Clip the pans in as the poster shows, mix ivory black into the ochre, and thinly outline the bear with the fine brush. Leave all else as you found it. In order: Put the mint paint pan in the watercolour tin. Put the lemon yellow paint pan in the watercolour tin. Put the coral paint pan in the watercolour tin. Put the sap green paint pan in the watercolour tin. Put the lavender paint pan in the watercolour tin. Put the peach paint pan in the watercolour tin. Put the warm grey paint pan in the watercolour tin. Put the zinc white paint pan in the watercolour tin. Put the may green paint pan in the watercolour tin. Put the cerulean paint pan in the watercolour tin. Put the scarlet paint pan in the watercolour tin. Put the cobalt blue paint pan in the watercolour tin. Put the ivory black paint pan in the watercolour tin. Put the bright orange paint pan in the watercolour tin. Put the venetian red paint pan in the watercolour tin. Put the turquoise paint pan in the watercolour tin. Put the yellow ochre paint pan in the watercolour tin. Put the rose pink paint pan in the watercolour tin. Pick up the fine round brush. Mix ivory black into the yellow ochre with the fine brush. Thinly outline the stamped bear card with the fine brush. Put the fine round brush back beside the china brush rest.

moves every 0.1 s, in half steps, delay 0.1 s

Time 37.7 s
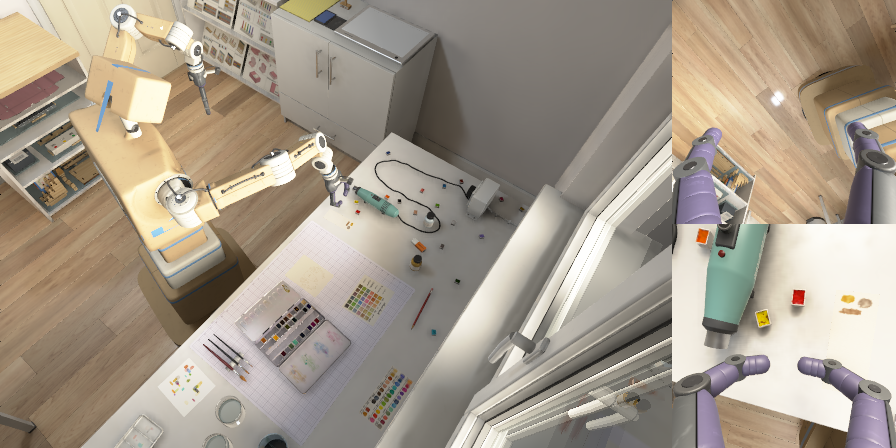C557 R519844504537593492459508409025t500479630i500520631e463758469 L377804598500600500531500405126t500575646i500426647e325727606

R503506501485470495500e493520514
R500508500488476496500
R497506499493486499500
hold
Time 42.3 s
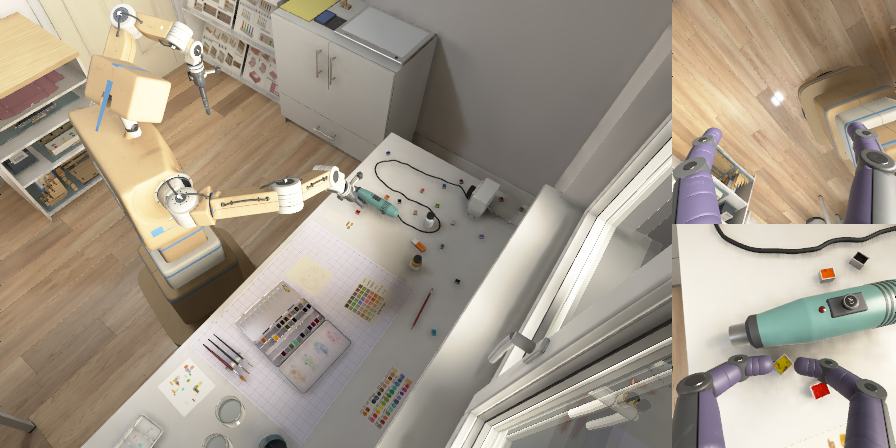C557 R532845506542585532561500421017t500483630i500516630e472760444 L377803598500600500531500405126t500575646i500426647e325726606

R497504497t500503500i500495500
R497506497t500503500i500495500
R497510497t500504500i500495500
R494510500t500504500i500495500
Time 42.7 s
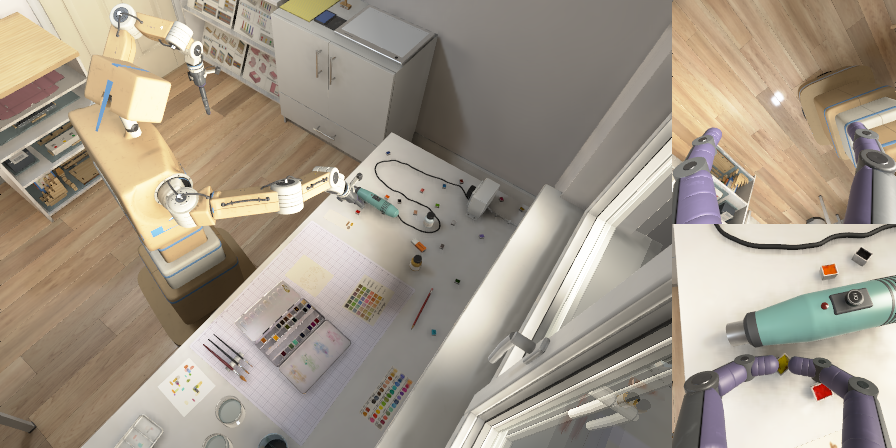C557 R532847506542585532561500421007t500487630i500511631e472761444 L377803598500600500531500405126t500575646i500426647e325726606

R486506503t500504500i500495500
R476502505t500504500
R470500506t500503500
R467502509t500499500i500498499
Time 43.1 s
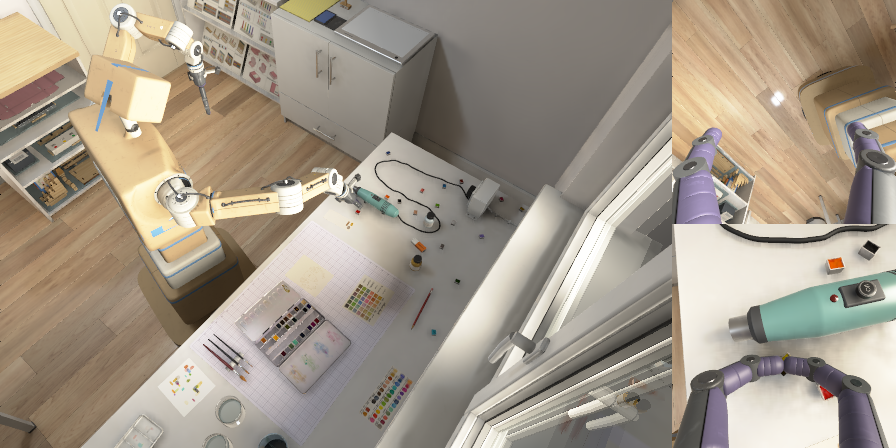C557 R530848506542585532561500421000t500492630i500506631e472761444 L377803598500600500531500405126t500575646i500426647e325726606

R467502509t500500499i500497499
R465502510
R463500510500500500500
R465500510
